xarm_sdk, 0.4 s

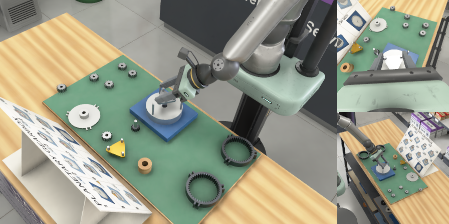R 480 -96 119, 37 -64 -68, -87 -50 -1, 54. Camera 1027 360 866, -51 -40 -76, -68 73 8
arm.set_servo_cartesian([480.4, -95.8, 118.8, -179.6, -47.3, -60.4])
arm.set_gripper_position(414)

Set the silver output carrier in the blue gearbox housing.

arm.set_servo_cartesian([479.9, -95.4, 94.3, -179.8, -46.8, -60.2])
arm.set_gripper_position(337)
